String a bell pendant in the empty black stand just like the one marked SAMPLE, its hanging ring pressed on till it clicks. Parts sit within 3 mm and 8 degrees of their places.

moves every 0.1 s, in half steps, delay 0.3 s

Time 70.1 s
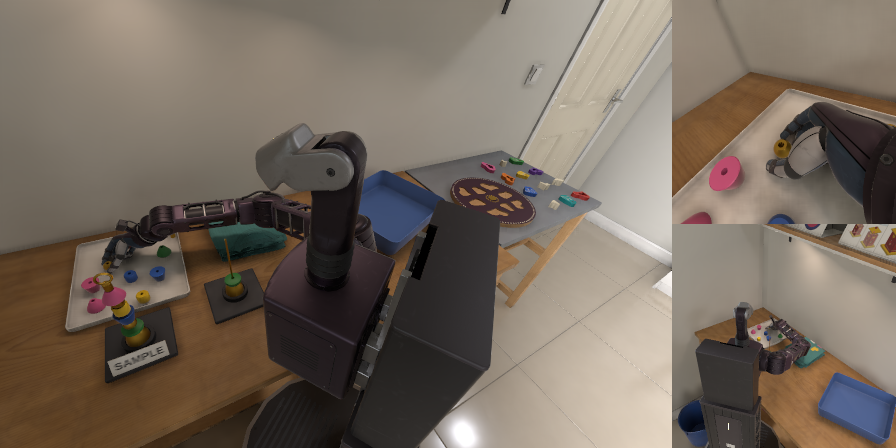C540 R364659382459566437426516565020t512516605i513562605m506536562r491534555l482533550e464628414

R502498499530498491500
R500498497529498492500
R499498496524498493500
R500498497517498496500
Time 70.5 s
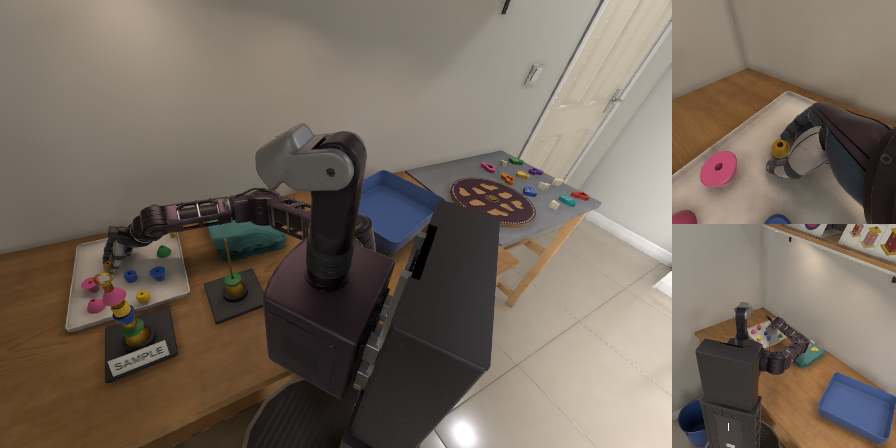C540 R364659382463579451426507567021t512516605i512563605m506536562r491534555l482533550e461625413

R500498497
hold
Ri500499500
hold
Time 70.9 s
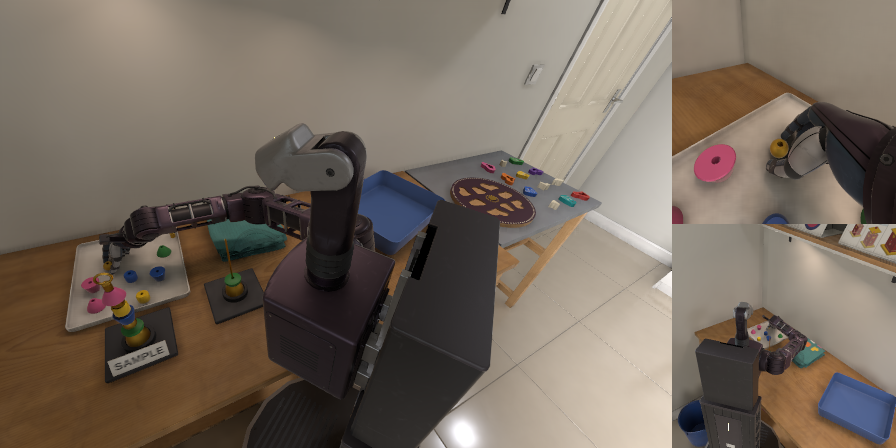C540 R364660383468587463425501566021t512516605i512563605m506536562r491534555l482533550e458622410

R500498497502500499500
hold
R500498497
R502498499501500502500
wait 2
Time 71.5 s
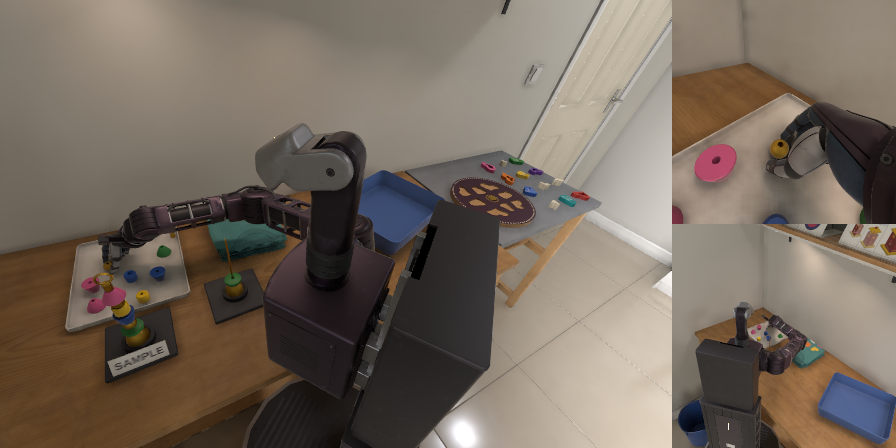C540 R364659382468587463425501566021t512516605i512563605m506536562r491534555l482533550e458622410

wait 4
Rt500505500i500494500
hold
Rt500505500i500494500
Rt500505500i501494500
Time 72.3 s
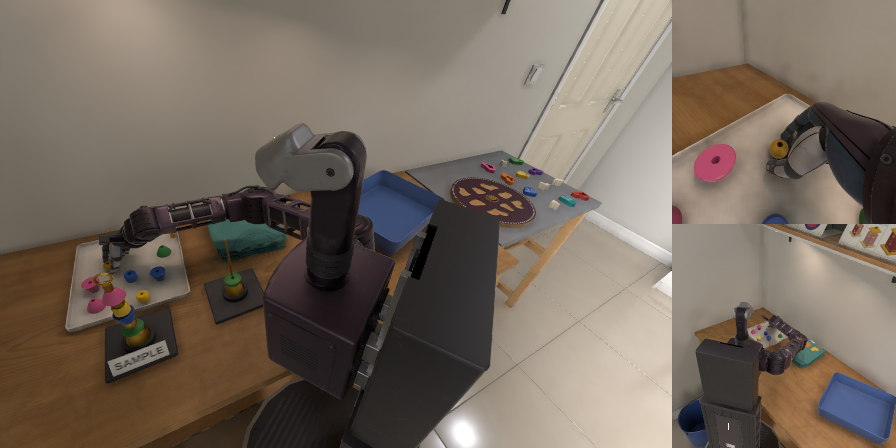C540 R364659383468587464425500566020t512516605i512562605m506536562r491534555l482533550e458622410

Rt500505500i501494500
Rt500502499i500497499
Rt501506498i501493498m500500499r500500499l500500499
Rt501508497i501492497m500500497r500500497l501500498
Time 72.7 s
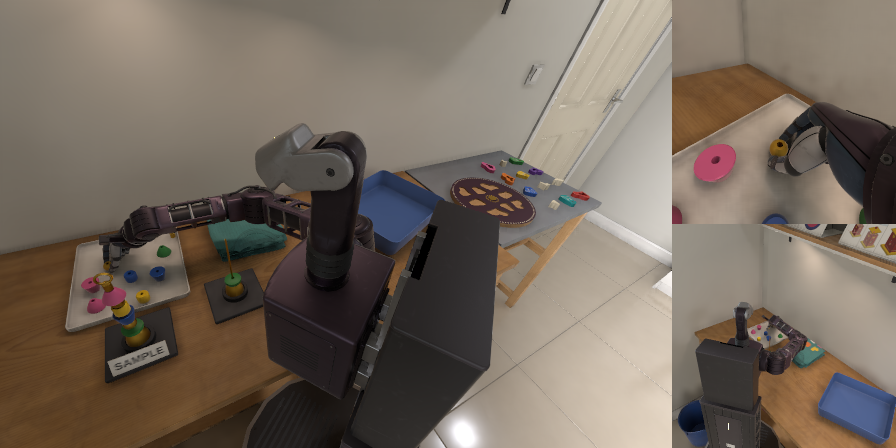C540 R364659383468587464425500566012t513522605i512556606m506536562r491534555l482533550e458622410

Rt500509498i501492498
Rm500500497l501500498
Rm500500497r500500498l501500498
Ri501492498r500500498
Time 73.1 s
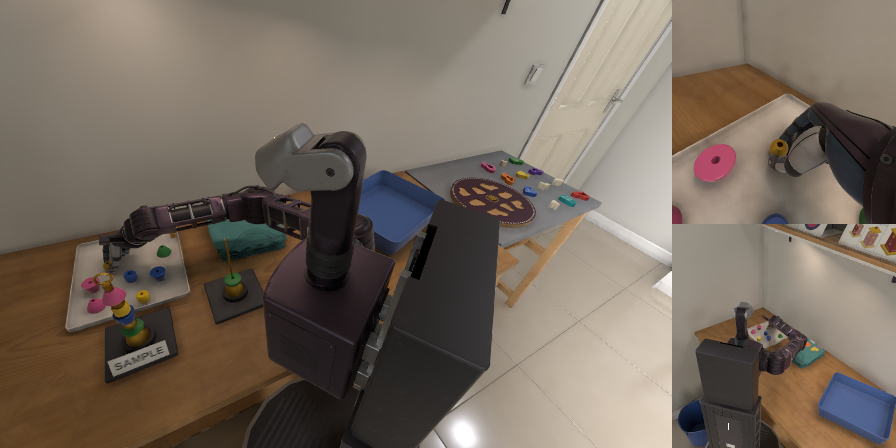C540 R364659383468587464425500566011t513522604i513554605m506537561r491534554l482533549e458622410

hold
R502496499t501508498m500500497r500500498l500500498
R502490499
R500486497
R500484497m500501498r500501498l500501499
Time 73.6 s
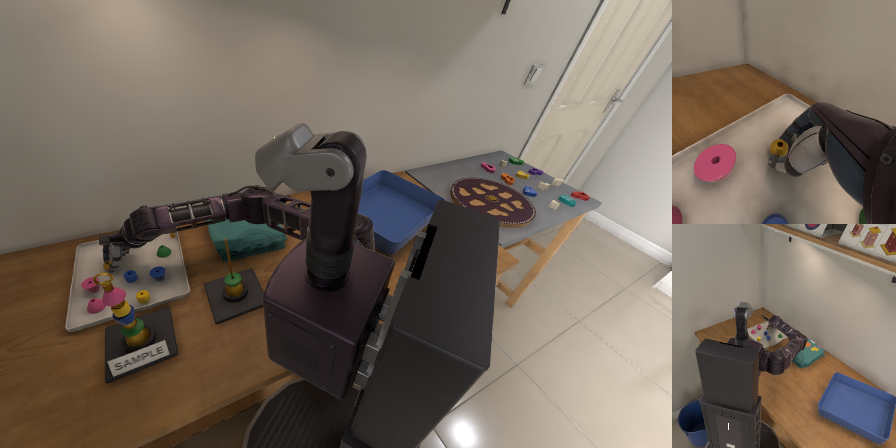C540 R364659383468587464425500566010t513523604i513555605m506537557r491534551l483533546e458622410

R500488497
Re500490503
hold
hold
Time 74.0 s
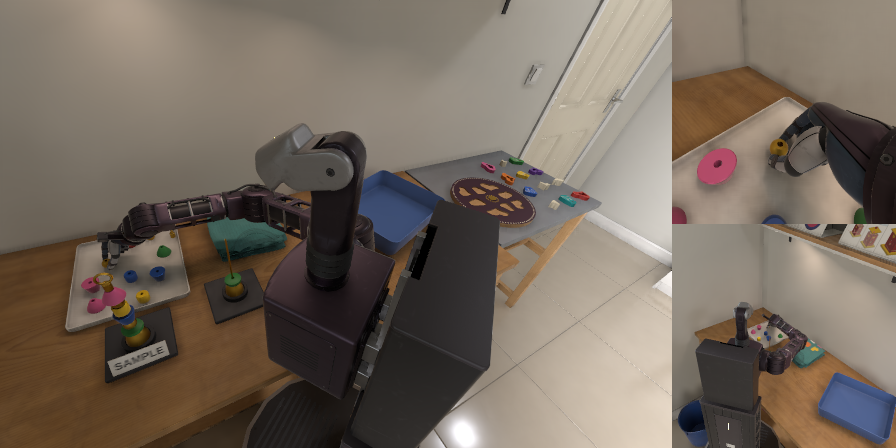C540 R364657383468587464425500566011t513523604i513555605m506537554r492534549l482533544e458621411

hold
R500484497
R503470498
R513454501500498500500
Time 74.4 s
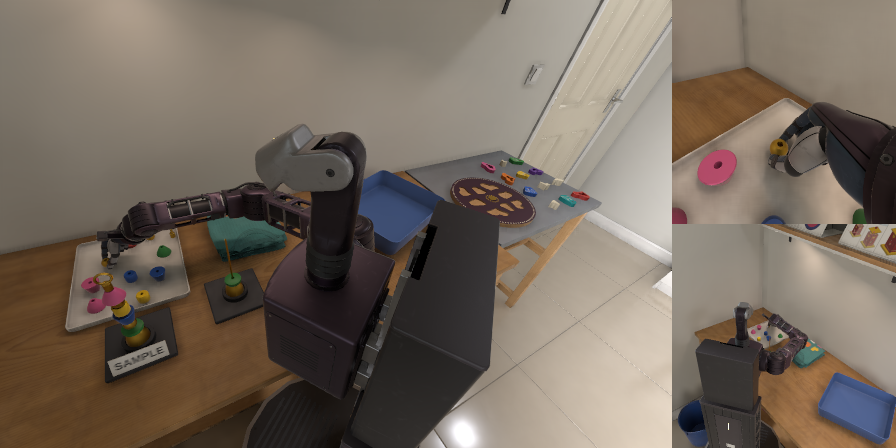C540 R364656383468587464425500566011t513523604i513555605m506538553r492535549l482534544e458619411

R526442506500494500500
R546434509500484500500
R558436513500476500500
R543458509500482500500
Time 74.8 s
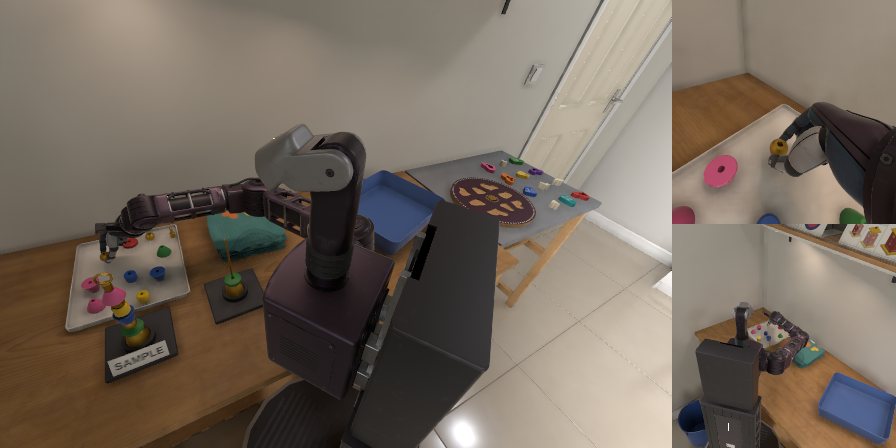C540 R366649383468587463424500566011t513523604i513555605m506538553r492535549l482534544e459617412

hold
R500498497499498498500
hold
hold
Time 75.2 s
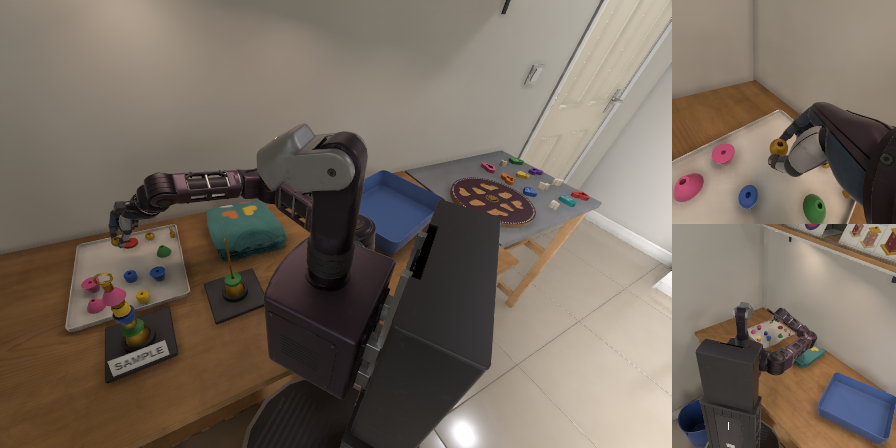C540 R375639385472587460417499556011t513523604i513555605m506538553r492535549l482534544e466612421

R512490496
R525484494e515488514
R540474494500496500500e526482523
R553466492500490500500
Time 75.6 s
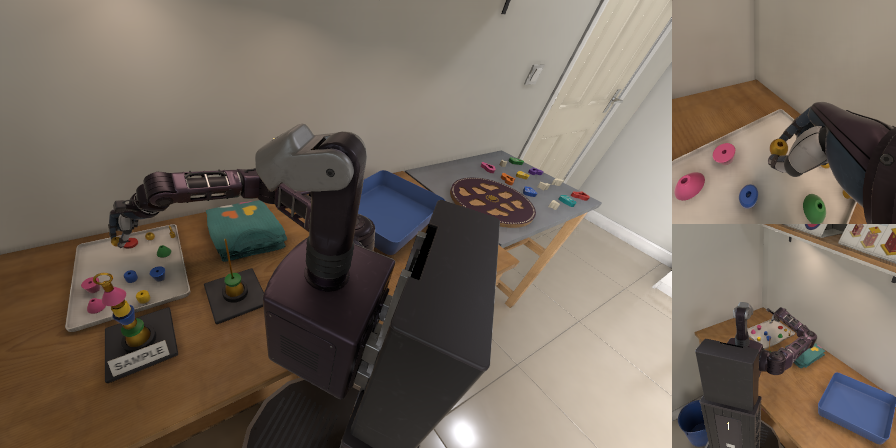C540 R375639385473587459417500556011t513523604i513555605m506538553r492535549l482534544e466612421

R563460492500480500500
R567458492500470500500
R567458492502464499500
R567458492502462499500
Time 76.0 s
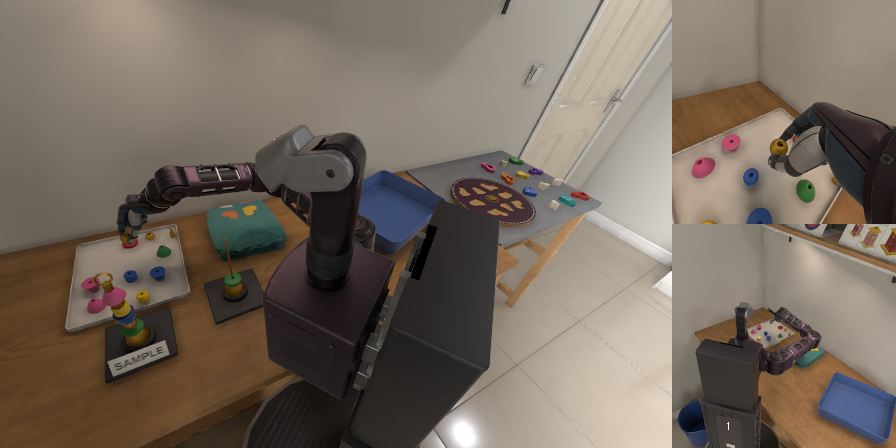C540 R384633384475587458414500552011t513523604i513555605m506538553r492535549l482534544e471609425

R569460490500462500500
R569460490499460498500
R569462490499460498500
R569466490500460500500
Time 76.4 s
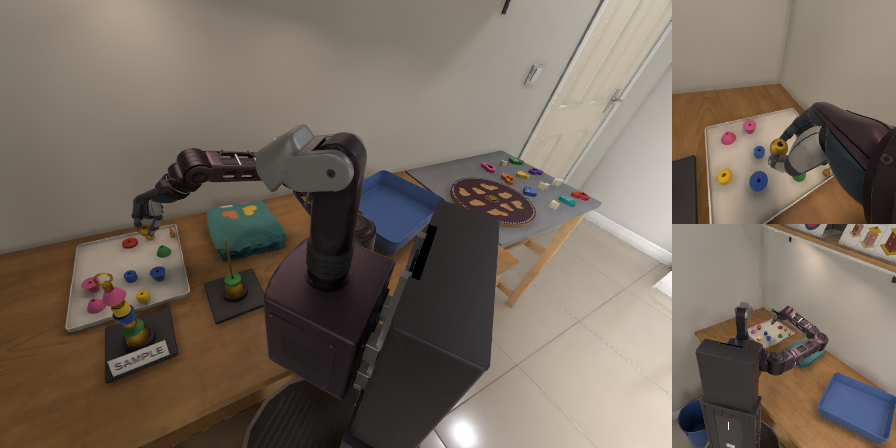C540 R399625382486588454404500529011t513523604i513555605m506538553r492535549l482534544e481606431

R571468489500462500500
R571470489499462498500
R571472489499462498500e537492511
R572476488500460500500
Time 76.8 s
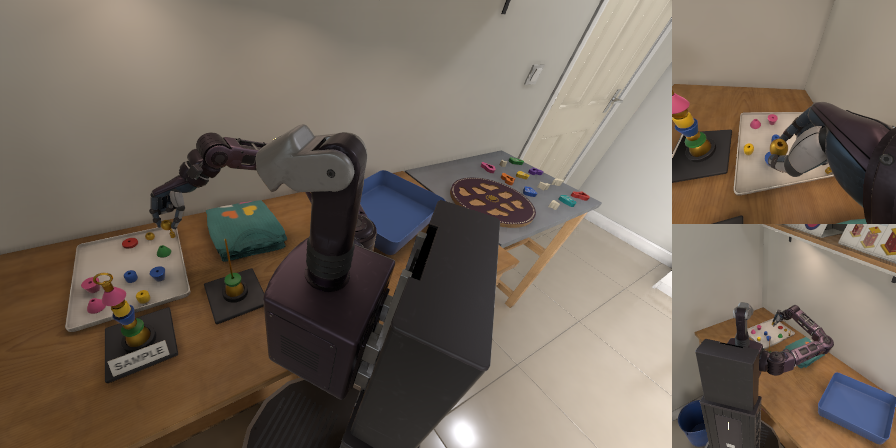C540 R414617381499587452400499502011t513523604i513555605m506538553r492535549l482534544e490604435

R574476487500460500500
R574480487499462498500
R567482484499466498500e531486505
R559488483500474500500t499507499r500501499l500501499e531482505
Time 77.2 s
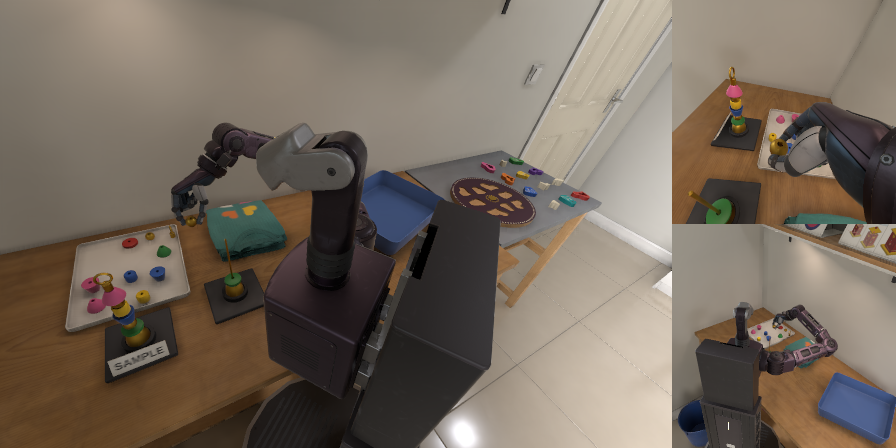C540 R429612379512588453403499474011t513523604i513555605m506538553r492535549l482534544e497603437

R547492479502482499500e520490503
R533498477500490497500e511494502
R516502484499496498500e506502501
Re503502500
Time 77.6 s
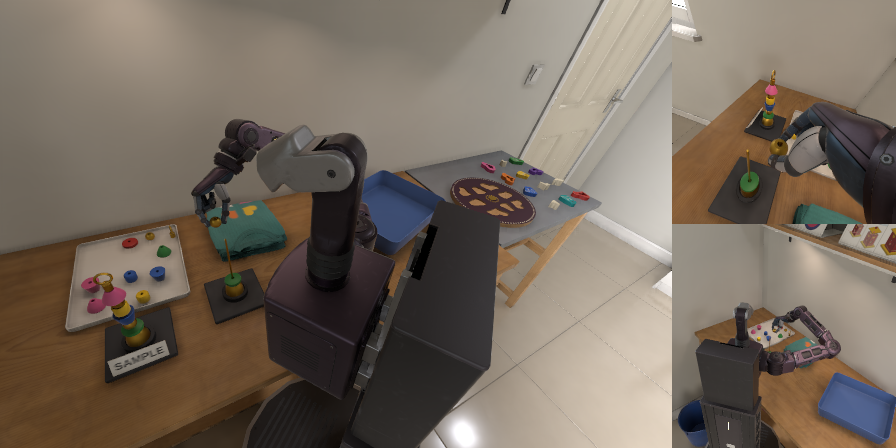C540 R443609376521588457411499455011t513522604i513555605m506538553r492535548l482534544e504601438

hold
hold
Rt501508498
hold
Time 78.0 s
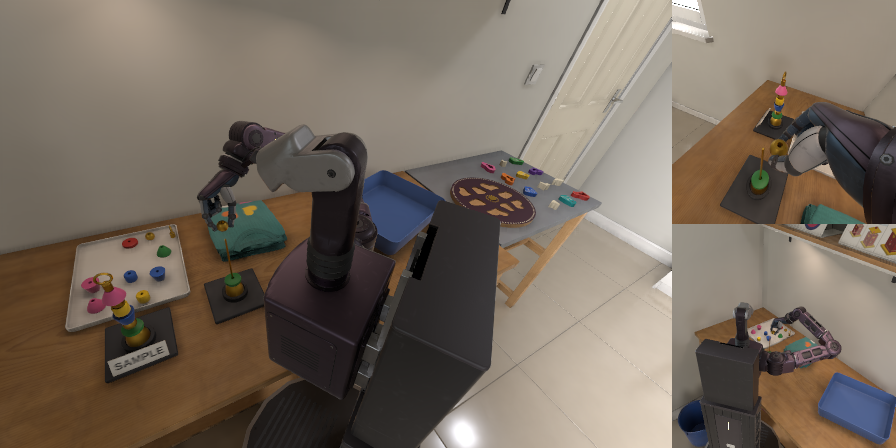C540 R446609373523587457412500452011t512522605i513554605m506538553r492536548l482535543e505600439

R501500494
R503500490
R505500489
R505500489
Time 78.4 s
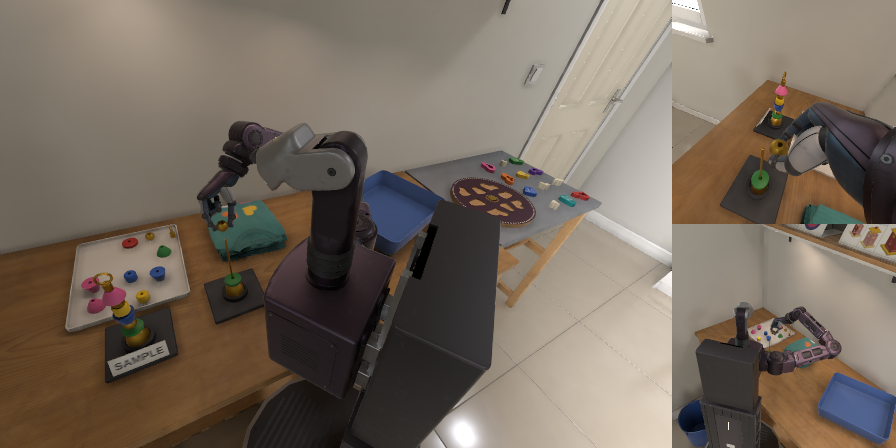C540 R446609373523587457412500452011t513523605i513554605m506538553r492536548l482535543e505600439

R504500488
R504500488
R504500488
R505500489
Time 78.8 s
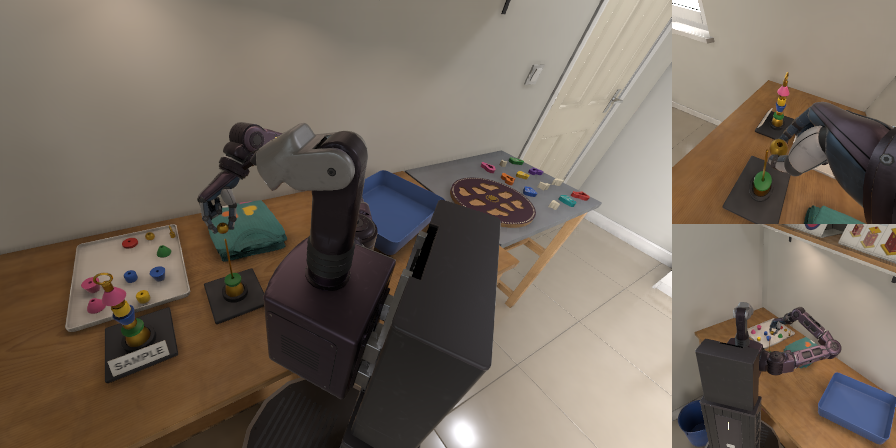C540 R447609371523587457412500452011t513523605i513554605m506538553r492536548l482535543e505600439

R505500489
R505502489
R503506490
R503508493
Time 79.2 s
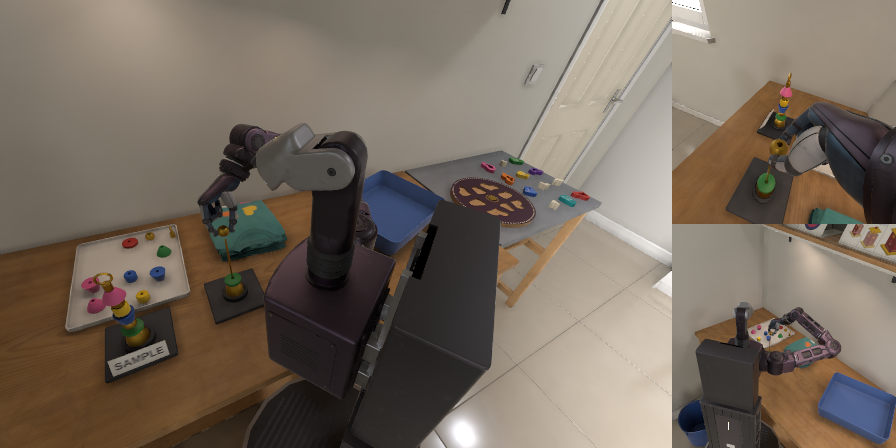C540 R448609369523587457412500452011t513523605i513554605m506538553r492536548l482535543e504600438

R501510494
R500510497
R499510498
R499510498
